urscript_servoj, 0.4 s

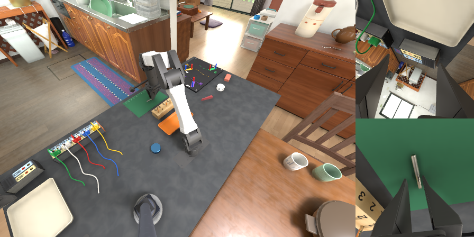R joints -12 40 73 69 96 79, 479 -362 24, -5 -9 -99, 100 -2 -5, 24. L joints -28 -20 131 42 55 -20, 316 340 106, 60 -33 -73, 12 94 -32, 75. Camera -105 -51 638, 45 -41 -79, -68 -73 0
servoj([-0.2108, 0.6912, 1.2673, 1.2104, 1.6676, 1.3803]) # right
rq_move(174) # right
servoj([-0.4862, -0.3511, 2.2827, 0.7316, 0.9649, -0.3412]) # left
rq_move(0) # left

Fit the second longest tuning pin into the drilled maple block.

servoj([-0.4070, 0.8688, 1.0809, 1.3698, 1.2068, 1.1538]) # right
